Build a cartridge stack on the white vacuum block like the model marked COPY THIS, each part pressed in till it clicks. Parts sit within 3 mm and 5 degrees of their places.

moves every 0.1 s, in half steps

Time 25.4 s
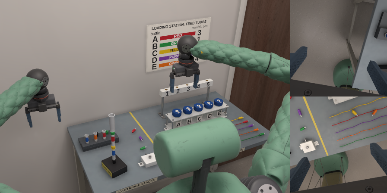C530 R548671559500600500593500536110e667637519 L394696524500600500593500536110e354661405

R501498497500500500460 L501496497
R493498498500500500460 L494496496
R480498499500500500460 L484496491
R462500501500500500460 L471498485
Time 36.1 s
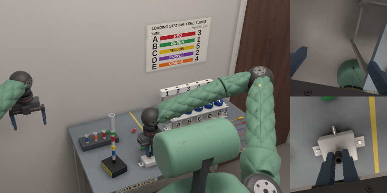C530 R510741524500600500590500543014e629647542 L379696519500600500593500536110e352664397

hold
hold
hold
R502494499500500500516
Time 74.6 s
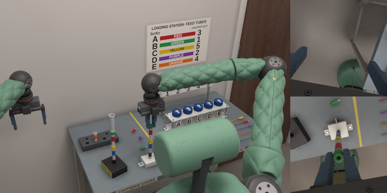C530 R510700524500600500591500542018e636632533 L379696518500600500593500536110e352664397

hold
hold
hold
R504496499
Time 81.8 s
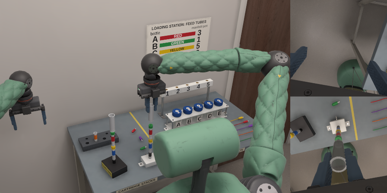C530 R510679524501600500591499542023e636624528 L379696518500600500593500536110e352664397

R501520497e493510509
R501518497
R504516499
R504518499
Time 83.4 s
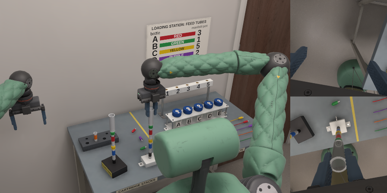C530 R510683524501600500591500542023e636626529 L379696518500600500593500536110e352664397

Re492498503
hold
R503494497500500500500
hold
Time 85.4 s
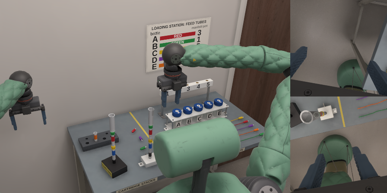C530 R530663513500600500591500542050e655622518 L379696518500600500593500536110e352664397

hold
hold
hold
hold
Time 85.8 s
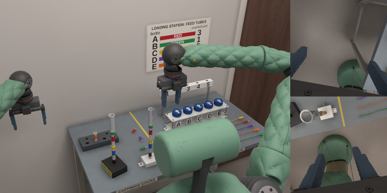C530 R529663513500600500591500542050e655622518 L379696518500600500593500536110e352664397

hold
hold
hold
hold
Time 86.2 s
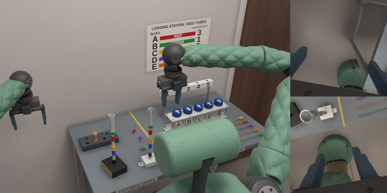C530 R530663513500600500591500542050e655622518 L379696518500600500593500536110e352664397

done
